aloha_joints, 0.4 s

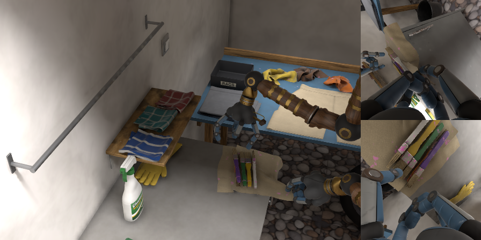R joints 11 -1 7 104 22 -98 -28, 562 -291 989, 20 33 -92, 94 19 27, 115, tips 0 -75 179, -26 0 109, 0 60 179, 17 0 140. L joints -33 -27 -32 101 -61 -45 88, 283 -134 923, 71 -31 -63, -69 -12 -72, 0, tips 0 8 177, -27 0 110, -1 -10 178, 15 0 140. Torso joints 665. Base. Camera 279 1205 2206, 26 -76 -59, -95 -32 -1
[-0.580, -0.475, -0.551, 1.761, -1.058, -0.786, 1.536, 0.00, 0.000, 0.008, 0.177, -0.027, 0.000, 0.110, -0.001, -0.010, 0.178, 0.015, 0.000, 0.140, 0.196, -0.009, 0.126, 1.814, 0.391, -1.705, -0.487, 0.59, 0.000, -0.075, 0.179, -0.026, 0.000, 0.109, 0.000, 0.060, 0.179, 0.017, 0.000, 0.140, 0.665, 0.000, 0.000, 0.000]

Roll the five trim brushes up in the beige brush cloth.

[-0.611, -0.461, -0.550, 1.746, -1.079, -0.814, 1.579, 0.00, 0.000, 0.005, 0.175, -0.026, 0.000, 0.114, 0.000, -0.005, 0.175, 0.021, 0.000, 0.129, 0.187, 0.026, 0.119, 1.757, 0.397, -1.669, -0.461, 0.59, 0.000, -0.075, 0.179, -0.026, 0.000, 0.113, 0.000, 0.060, 0.179, 0.023, 0.000, 0.129, 0.666, 0.000, 0.000, 0.000]
